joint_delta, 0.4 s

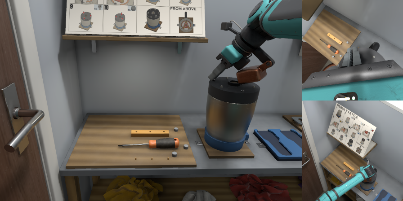R joints -6 -22 117 31 67 114, 488 151 243, 28 51 -82, 89 -45 2, 5. Base. Camera -225 185 451, 89 22 -41, 25 -97 3

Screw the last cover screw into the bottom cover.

R417458526315369929495 B500500500
